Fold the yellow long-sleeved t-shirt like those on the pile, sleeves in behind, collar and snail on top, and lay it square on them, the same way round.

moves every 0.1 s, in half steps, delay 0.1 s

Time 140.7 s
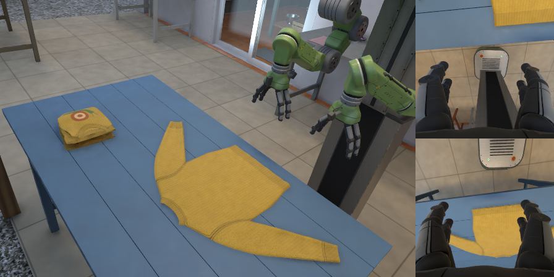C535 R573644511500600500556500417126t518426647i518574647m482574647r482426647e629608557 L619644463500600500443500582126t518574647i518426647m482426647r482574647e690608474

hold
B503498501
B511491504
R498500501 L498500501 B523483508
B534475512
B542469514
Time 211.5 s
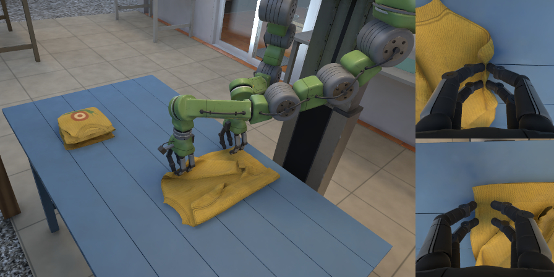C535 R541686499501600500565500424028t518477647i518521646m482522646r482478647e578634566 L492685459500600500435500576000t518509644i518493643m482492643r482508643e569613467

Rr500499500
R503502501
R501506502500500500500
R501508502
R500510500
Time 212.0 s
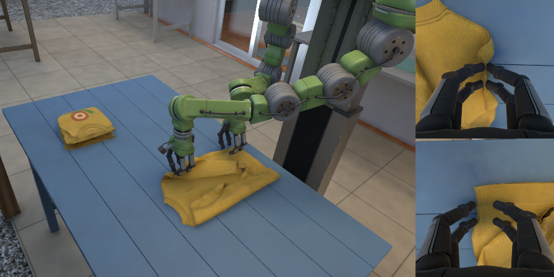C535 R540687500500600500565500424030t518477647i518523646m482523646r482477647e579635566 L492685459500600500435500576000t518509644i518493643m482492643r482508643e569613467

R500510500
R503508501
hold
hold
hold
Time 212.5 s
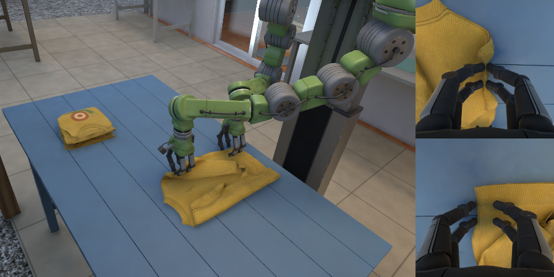C535 R540689500500600500565500424030t518477647i518523646m482523646r482477647e579635566 L492685459500600500435500576000t518509644i518493643m482492643r482508643e569613467

R502500499
R502502499
R502504499
hold
R503504501i500501501m500500501
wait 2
Ri500502501m500501501
hold
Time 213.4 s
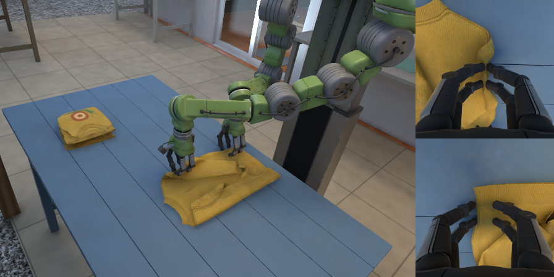C535 R540690500500600499565499424029t518477647i518522646m482522646r482477647e579635566 L493685459500600500435500576000t518509644i518493643m482492643r482508643e569613467

Ri500503501
Rt500502499i500499500m500498500r500503499
R502504499t500507498i500492498m500491498r500509497
R504504499t500504500i500497500m500497500r500504500
R504504499t500508498i500489497m500488497r500511497
R504504499t500518493i500475489m500474489r500525489
R506504498t500528485i500462477m500462477r500538477
Rt500524487i500467480m500467479r500532480
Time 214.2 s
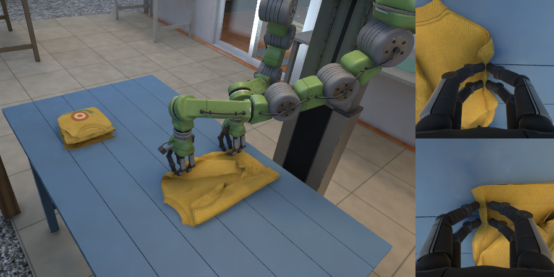C535 R540691499500600500565500424000t518491643i518506641m482508642r482492642e578635566 L492685459500600500435500576000t518509644i518493643m482492643r482508643e569613467

R504500499t500518491i500475486m500473484r500528485
R505502496t500520489i500472483m500470481r500531481
R505504496t500521488i500471482m500468480r500532480
R506504498t500522487i500471481m500467479
R506504498
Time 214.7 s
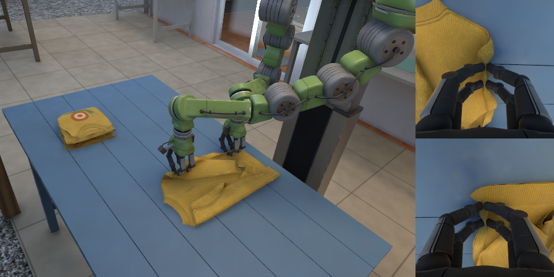C535 R541691499500600500565500424000t518491643i518505641m482508643r482492642e578636566 L493685459500600500435500576000t518509644i518493643m482492643r482508643e569613467

R505504496
R507504495 L502498499
hold
hold
hold
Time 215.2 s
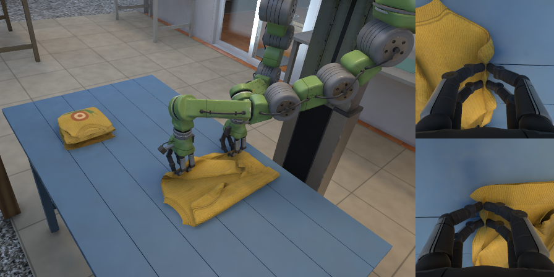C535 R541691498499600500565500424000t518491643i518505641m482508643r482492643e578636566 L492685459500600500435500576000t518509644i518493643m482492643r482508643e569613467

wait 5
R504500500 L504494499
R506496498 L507490495501500502500
R506492498502500499500i500471481r500533479 L508486493
R507488495 L508486493503500501500
R507484495t500523487 L508484493503500501500
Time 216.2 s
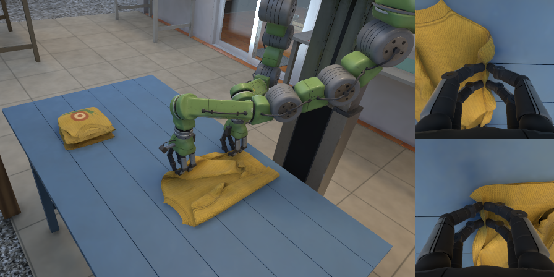C535 R542689497500600501565500424000t518491643i518505642m482508643r482492643e577636565 L493683458499600501435498576000t518509644i518493643m482492643r482508643e571614466

R507484495m500467478 L508484493503500503500
R509484495r500533478 L510486492
R508484493i500470480m500466478 L512486491503500501500
R507482491 L512486487503500503500
R509482490 L512486487503500503500
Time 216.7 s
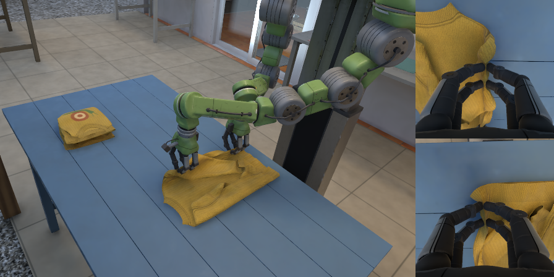C535 R543685496500600500565500424000t518491643i518505642m482508643r482492643e576635564 L495679456497600504435495576000t518509644i518493643m482492643r482508643e574616465

R511484490503500501500m500466477 L514488486503500503500r500465477
R511484490 L515486484506500504500
R513486489503500501500 L517488483506500504500
R513488489 L517490483506500504500
R512492487501500502500 L517494483507500506500m500534478
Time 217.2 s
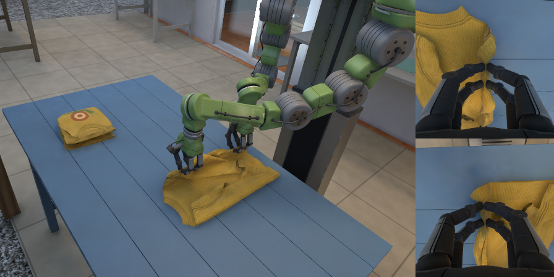C535 R546681493499600502565502424000t518491643i518505642m482508643r482492643e574634562 L499677452493599508436489576000t518509644i518494643m482492643r482508644e579619462

R512492487501500502500 L517496483507500506500
R513494489503500503500 L517500483506500504500
R513496489 L516504481508500504500i500533478r500465476
R513500489503500501500 L516508481508500505500
R512502487503500501500 L517510483507500506500
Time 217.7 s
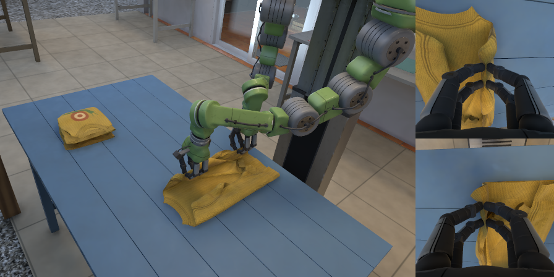C535 R549680490497600504565505424000t518491643i518505642m482508643r482492643e572634559 L503677447488598515436481575000t518509644i518494643m482492643r482508644e584622459

R513504489503500503500 L515510484507500506500
R511506490 L514512486506500504500
R511508490501500502500 L512510487506500504500
R510510492501500502500 L512512487504500505500
R509510495503500501500 L513514489504500505500
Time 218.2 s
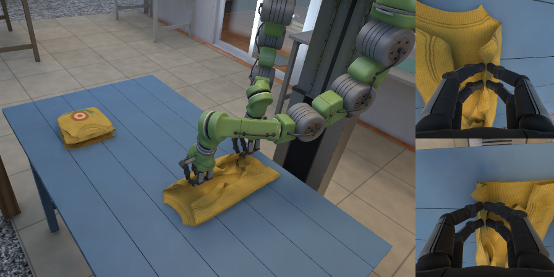C535 R551682487495600506565508424000t518491643i518505642m482508643r482492643e570635557 L506680443483597520437474574000t518509644i518494643m482492643r482508644e589625457

R508510493 L511512490504500505500
R508510493501500502500 L509510490503500503500
R507510495501500502500 L510514492503500503500
R506510498 L509514495503500503500
R505510496 L507512495503500503500
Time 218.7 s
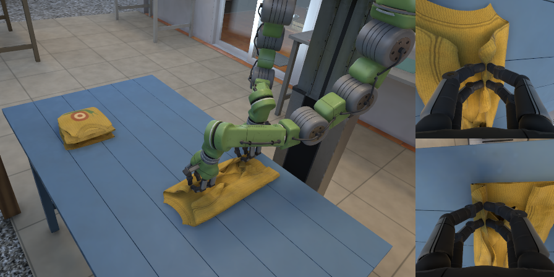C535 R553685485494600508564510424000t518491643i518505642m482508643r482492643e570636555 L508684441480595523438470573000t518509644i518494643m482492643r482508644e592627456

R505510496501500502500 L506510493503500503500
R504508499 L507508495
L504504499
R503500501
hold
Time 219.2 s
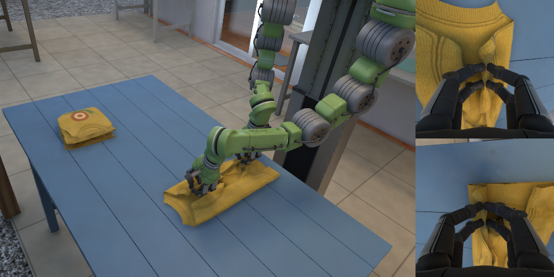C535 R553687485493599508564510424000t518491643i518505642m482508643r482492643e570636555 L509686440479595525439468572000t518509644i518494643m482492643r482508644e592628456

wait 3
L502500499
R502500499t500519490i500475485m500471483r500529483 Lt500480489i500527483m500529483r500470481
R502500499499500498500t500506497i500491496m500488494r500512494 L504498499499498498500t500493497i500510495m500512495r500487494
R504498499496500495500t500494502i500509504m500506502r500494502 L504496499496498495500t500506501i500492502m500494502r500505501
R505496496493500494500t500490503i500514505m500511503r500489503 L504496499491500493500t500509502i500487503m500489503r500510502
R507496495492500495500t501490503i500516505m500513503r500488503 L504494499488500492500t500511503i500485504m500487504r500512503
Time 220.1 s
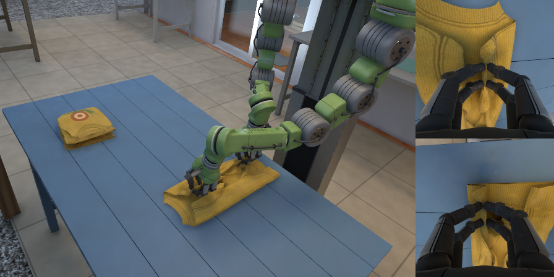C535 R554687484496600506565507424008t518487645i518510645m482511645r482488645e570637555 L509686439482596521437472573008t518513645i518489644m482489645r482511645e592627456

R508496493492500495500t500494502i500510502m500509502 L505494496488500492500t500506502i500491503m500491502r500509502
R508496493492500495500i500503501m500503501r500497501 L507494495488500492500i500497501m500497501r500503501
R509496490493500494500t500501500 L508494493490500491500t500499500
R511496490493500494500i500499500m500499500r500501500 L510492492490500491500m500501500
R510494488492500495500 L511490490491500493500i500501500
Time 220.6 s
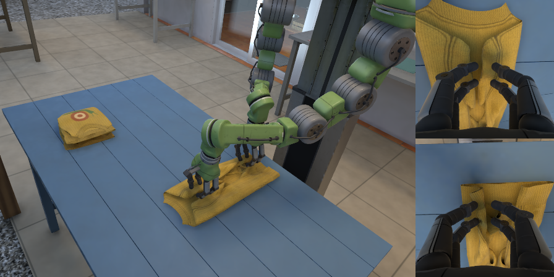C535 R556686481502600499565498424022t518481647i518519647m482519647r482481647e570638556 L511685437490599512435484575022t518519647i518481647m482481647r482519647e589625457

R512492487492500495500 L511488490492500495500
R513490489494500496500 L511488490492500495500
R511490490496500495500 L510488492493500494500
R508492493 L507492495496500495500
hold
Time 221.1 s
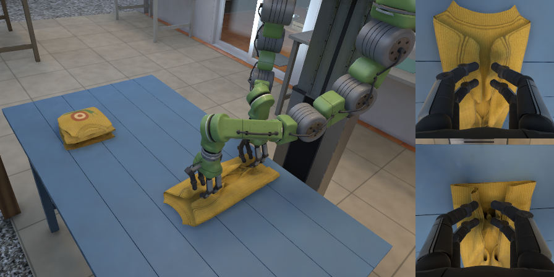C535 R559684478506600494565492424021t518482647i518519647m482519647r482481647e570638556 L513682435495600506435492575021t518519647i518481647m482481647r482519647e589624457

hold
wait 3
R500492504499498503500 L502492499497496499500
R498484505499496503500 L504486499497492499500
R497480503501496502500 L503484497497490497500
R494480502501496502500 L504484494497490497500
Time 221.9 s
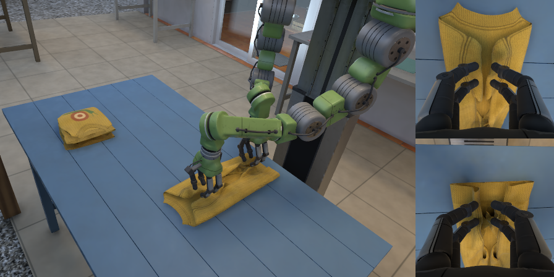C535 R558682479505600494566492425021t518482647i518519647m482519647r482481647e570637556 L514681434496600504432494573021t518519647i518482647m482481647r482519647e588623458

R494480500501494502500 L504482494497488497500
R492480501503494501500t500497500i500502500m500502500r500498500 L504484494497488497500t500502500i500498500m500498500r500502500
R490482502503494501500t500495500i500504500m500504500r500496500 L504486492497488497500t500505500i500495500m500496500r500504500
R487484500501494504500 L505486490497486497500r500504500
R487488499501492504500 L505488490497482497500t500503500
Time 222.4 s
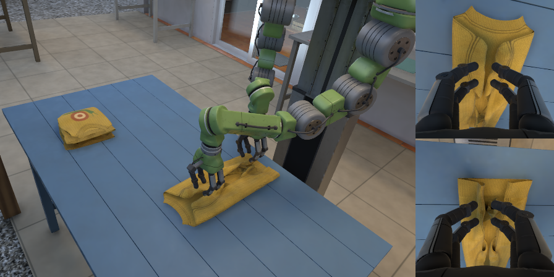C535 R556677479504600495570494429027t518478647i518521647m482521647r482479647e570635554 L514677432499600501424498565027t518522647i518479647m482479647r482521647e587622457

R484490497501490502500 L504492488497480499500
R480492497501484502500 L503494486500476500500
R472492493501480502500 L505494483500472500500
R465492492503480501500 L504494482500468500500
R459492487501478502500 L505496479500466500500
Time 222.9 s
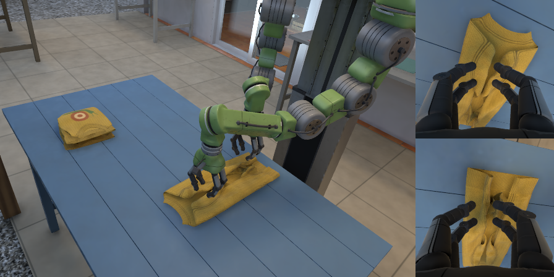C535 R549675478503600497579495439030t518477647i518523647m482523647r482477647e569633550 L515675428500600500412500547031t518523647i518477647m482477647r482523647e587621456

R454494485501478502500 L504496475500466500500
R449494483501478504500 L503496473500468500500
R443494478501478504500 L500494472500468500500
R440496477501478504500 L501496474500466500500
R438494476501478502500 L499496473500464500500
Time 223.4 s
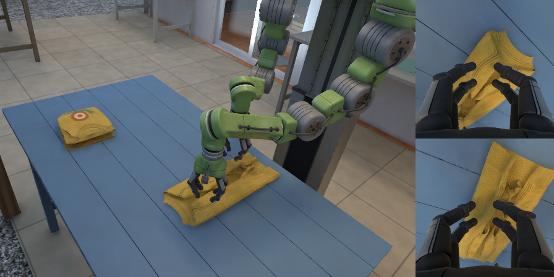C535 R535673473502600499590498456030t518477647i518523647m482523647r482477647e565630540 L516674421500600500402500518031t518523647i518477647m482477647r482523647e585620452

R437494474501476502500 L497496475500464500500
R438496472499476503500 L496496478498466501500
R440496469500478504500 L497498480498466501500
R444496469501478504500 L494496483500466500500
R447498471501478504500 L493498486500466500500
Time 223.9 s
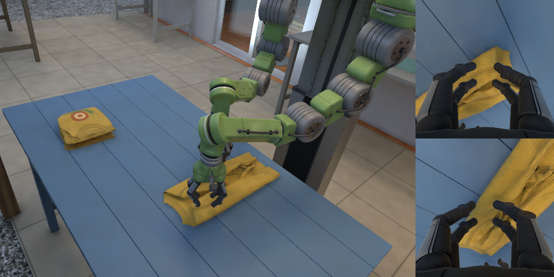C535 R519673464501600500597499476030t518477647i518523647m482523647r482477647e556627528 L514674415500600500401500485031t518523647i518477647m482477647r482523647e583619449

R450500467499478503500 L491498488500466500500
R451500465498478501500 L490500491500468500500
R451500460498478501500 L488500492500470500500
R451502459498480501500 L488502492500470500500
R452504458499480503500 L488504492500470500500
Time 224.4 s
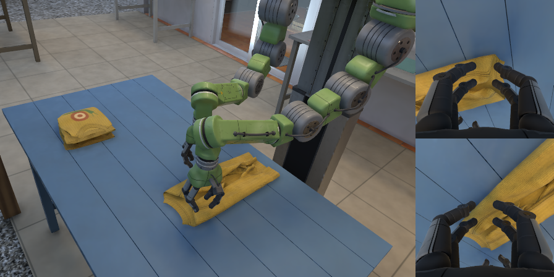C535 R505673454500600500600500496030t518477647i518523647m482523647r482477647e547623516 L511674411500600500410500457031t518523647i518477647m482477647r482523647e579617446

R454506457499480503500 L488504492500470500500
R458506456498480501500 L490504491498470501500
R461506459498480501500 L491504493498472501500
R465506462498480501500 L491504493501472502500
R469508467499482503500 L492504495501472502500
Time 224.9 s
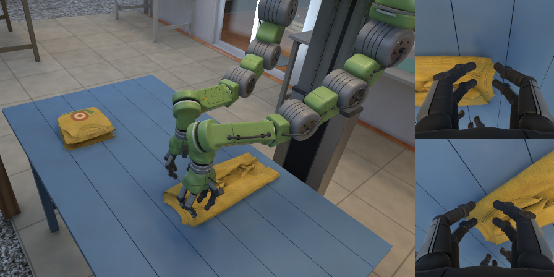C535 R494675444501600500599499513030t518477647i518523647m482523647r482477647e539618507 L508676409501600500423500436031t518523647i518477647m482477647r482523647e577615445

R474508471499482503500 L494506496500472500500
R480508475498482501500 L497506497500474500500
R486506480498486501500 L497506497498480501500
R489506483498492501500 L497506499500486500500
R493508486500494500500 L498506501500490500500
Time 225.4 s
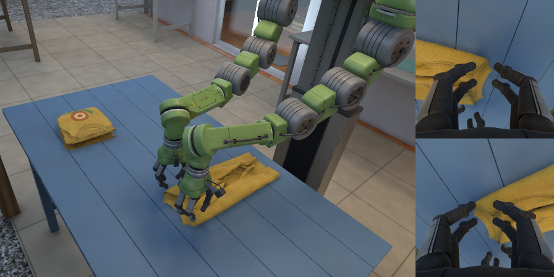C535 R487678435500600500596500529030t518477647i518523647m482523647r482477647e532611498 L506678407500600500442500419031t518523647i518477647m482477647r482523647e574613443

R493508488500496500500 L499508503500492500500
R494510489498496501500 L499508503498492501500
R495510491499496503500 L498508501500492500500
R498508494499496503500 L501510502500492500500
R500506496500496500500 L501506502501494502500
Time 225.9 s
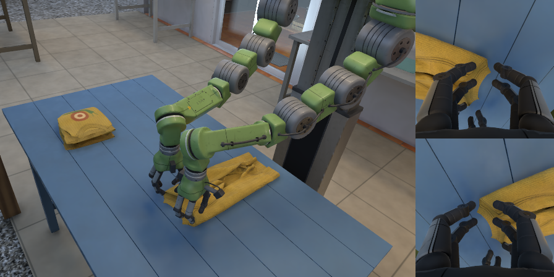C535 R485681432500600500594500533030t518477647i518523647m482523647r482477647e530608494 L505681407501600500448501414031t518523647i518477647m482477647r482523647e573612443

R501504497 L503504503
hold
R503498503
hold
hold
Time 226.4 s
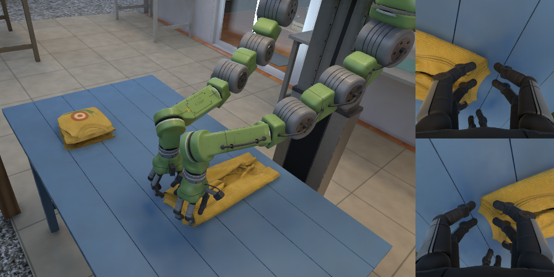C535 R484682431500600500594500535030t518477647i518523647m482523647r482477647e529608493 L505682407500600500450500413031t518523647i518477647m482477647r482523647e573612443

hold
hold
hold
R501498504 L501498504
hold
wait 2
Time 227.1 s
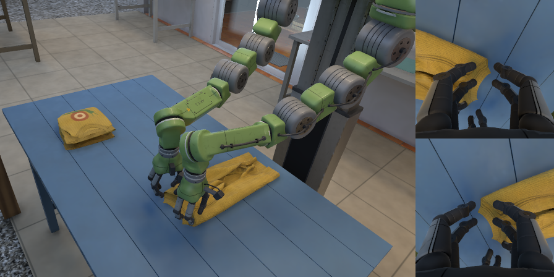C535 R484682431500600500594500535030t518477647i518523647m482523647r482477647e529608494 L504682407500600500450500413031t518523647i518477647m482477647r482523647e573612443

R503502503 L505502502
R503508503 L503508503498498501500
R505514502 L503514503
R504518500 L503518503
R505520502 L503520503
R505518502 L504518505
